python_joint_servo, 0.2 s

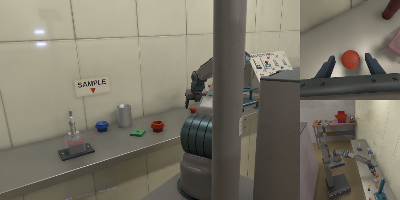R joints 82 57 49 74 -49 37 -169, 493 -591 46, 40 -31 -86, -62 -78 0, 71. Torso joints 527. Base. Camera -257 528 423, 69 -69 -24, -72 -70 -6
arm.servo_j([1.439, 0.996, 0.848, 1.292, -0.856, 0.651, -2.945])
arm.gripper.move(0.071)
torso.move(0.527)
base.move(0.000, 0.000, 0.000)

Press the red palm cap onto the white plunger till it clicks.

arm.servo_j([1.435, 1.020, 0.841, 1.297, -0.888, 0.629, -2.925])
